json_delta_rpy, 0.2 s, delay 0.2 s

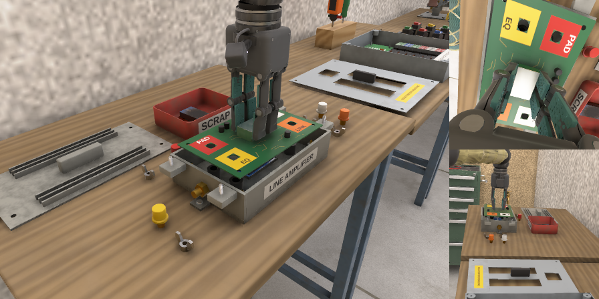R 684 -206 96, 0 1 -100, 97 -23 0, 31. Camera 466 252 352, 44 -73 -52, -86 -51 -1

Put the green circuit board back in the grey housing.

{"arm": {"position": {"x": -0.5, "y": -0.6, "z": -3.5}, "grip": 0.00}}
